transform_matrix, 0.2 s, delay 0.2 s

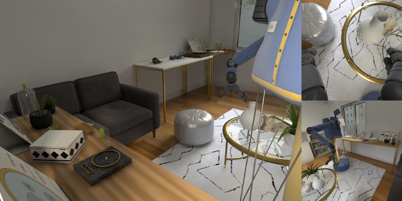R -39 -874 694, -27 -42 -87, -86 52 1, 152, tips 0 -106 167, 15 104 168, -15 105 168. Base. Camera 608 798 1306, 3 -94 -33, -100 -1 -5
matrix: -0.441 -0.857 -0.266 -0.039 -0.746 0.515 -0.422 -0.874 0.499 0.013 -0.866 0.694; gripper: 0.152; thumb: 0.000 -0.106 0.167; index: 0.015 0.104 0.168; middle: -0.015 0.105 0.168
base: 0.000 0.000 0.000

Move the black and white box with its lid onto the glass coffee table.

matrix: -0.303 -0.935 -0.187 0.068 -0.811 0.355 -0.465 -0.809 0.501 0.011 -0.866 0.718; thumb: 0.000 -0.108 0.166; index: 0.015 0.107 0.168; middle: -0.015 0.107 0.167
